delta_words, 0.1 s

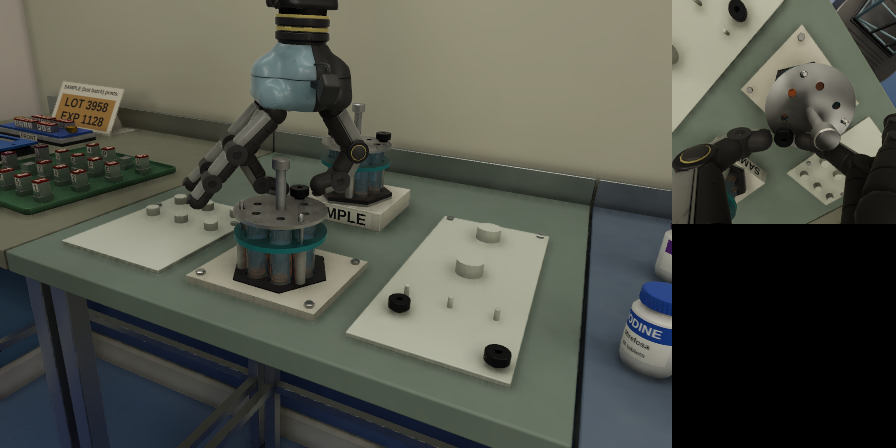R -37 202 599, 0 100 0, -95 0 -31, 26, tips 0 -26 158, 30 123 158, 0 23 160, -30 124 157. Camera 295, 2 37 93, 100 -4 0

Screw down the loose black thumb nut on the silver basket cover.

R left 1 tipaway 0t500500500i500501499m500499500r500500499
